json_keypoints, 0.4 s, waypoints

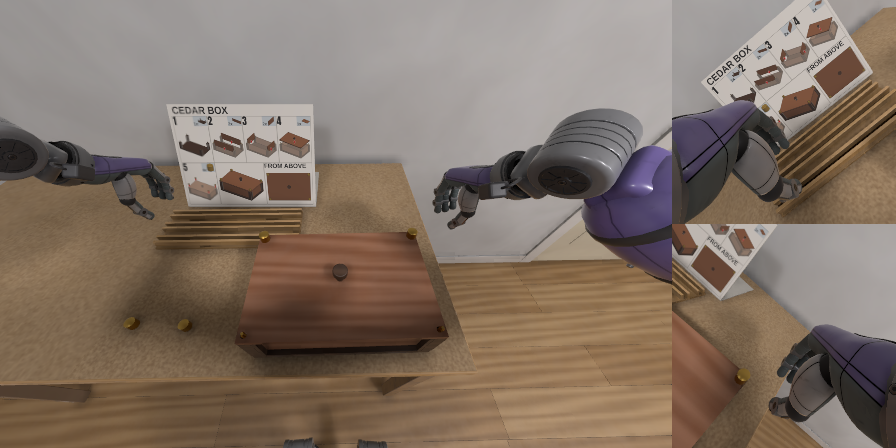R 470 -221 196, 0 0 -100, 98 19 0, 29, tips 15 25 124, 21 69 126, 4 68 125, -12 69 122. L 507 380 191, 0 0 -100, -99 12 0, 43, tips 15 -18 124, 21 -76 125, 4 -76 125, -12 -77 122. Base. Head 0 49. Camera 161 0 521, 66 0 -75, 0 -100 0
{"right": {"points": [469.5, -221.3, 316.5, 445.9, -226.1, 196.4, 493.7, -216.6, 196.5], "thumb": [14.9, 24.9, 124.0], "index": [20.7, 68.7, 125.7], "middle": [3.8, 68.4, 125.2], "ring": [-12.3, 68.9, 122.0]}, "left": {"points": [507.2, 380.8, 311.3, 475.9, 384.0, 191.2, 538.9, 376.7, 191.4], "thumb": [15.2, -17.6, 124.1], "index": [21.1, -75.8, 125.2], "middle": [4.0, -76.3, 125.1], "ring": [-12.3, -76.6, 121.7]}, "base": [0.0, 0.0, 0.000], "head": [0.000, 0.851]}

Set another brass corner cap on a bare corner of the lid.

{"right": {"thumb": [15.6, 25.1, 124.0], "index": [20.7, 68.6, 125.7], "ring": [-12.3, 69.1, 122.0]}, "left": {"points": [507.1, 380.3, 311.2, 475.6, 383.6, 191.1, 539.1, 376.2, 191.3], "thumb": [15.2, -17.7, 124.9], "index": [21.0, -75.9, 125.2], "middle": [4.1, -76.7, 124.9], "ring": [-12.3, -77.5, 121.9]}, "base": [-21.6, 5.4, 0.003], "head": [0.002, 0.851]}
